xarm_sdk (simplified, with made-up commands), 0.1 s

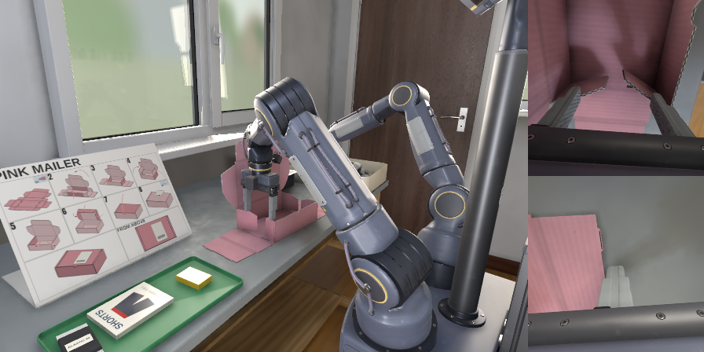R 520 -288 23, 0 0 -100, 4 -100 0, 0. L 501 82 78, 1 0 -100, -100 -3 -1, 87. Base. Camera -133 734 447, 66 -70 -28, -72 -69 1
right.set_servo_cartesian([520.0, -287.7, 23.1, -179.8, 0.0, 2.2])
right.set_gripper_position(0)
left.set_servo_cartesian([501.2, 82.4, 78.4, -179.4, 0.0, -88.0])
left.set_gripper_position(675)
base.move(0.0, 0.0, 0.0)

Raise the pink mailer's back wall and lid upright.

right.set_servo_cartesian([520.4, -287.0, 19.7, -179.8, 0.0, 2.2])
right.set_gripper_position(2)
left.set_servo_cartesian([500.0, 81.5, 68.1, -179.5, -0.2, -87.9])
left.set_gripper_position(679)
